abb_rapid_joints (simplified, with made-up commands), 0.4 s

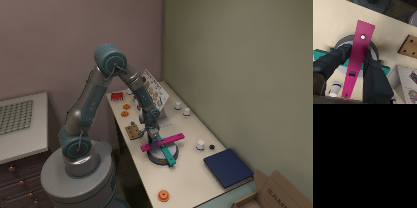R joints -20 27 132 2 21 4, 400 139 101, 0 1 -100, -25 97 1, 35. Torso joints 212. Base. Camera 296 -671 1022, 13 78 -61, 99 -16 0
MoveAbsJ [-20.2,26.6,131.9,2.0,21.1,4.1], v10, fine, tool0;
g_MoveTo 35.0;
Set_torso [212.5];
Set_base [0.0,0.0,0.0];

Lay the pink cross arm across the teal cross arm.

MoveAbsJ [-19.6,29.6,132.2,4.8,17.6,0.8], v60, fine, tool0;
g_MoveTo 0.0;
Set_base [-0.1,-0.2,0.0];
